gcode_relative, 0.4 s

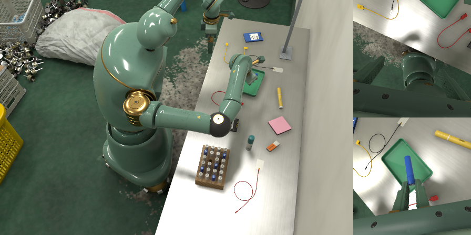R 589 53 116, 27 40 -88, 65 -75 -15, 14. L 411 172 229, 0 0 -100, 0 -100 0, 110. Base. Camera 391 -915 1206, -9 56 -83, 100 8 -5

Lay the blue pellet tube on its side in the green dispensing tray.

T1 G91 G1 X14.3 Y37.4 Z-52.9 A-0.8 B-9.1 C9.1 S7.7
